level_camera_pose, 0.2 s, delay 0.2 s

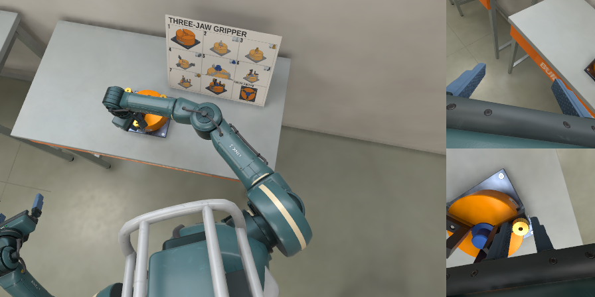R -330 967 360, 0 100 0, -44 0 -90, 34. L -616 840 42, -36 67 65, 87 0 49, 110. Base. Camera 1079, -1 97 26, 100 1 0
R417742340500600500456500410034 L346710260464567565587500549110 B500500500

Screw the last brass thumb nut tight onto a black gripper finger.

R417742340500600500456500410000 L346710261
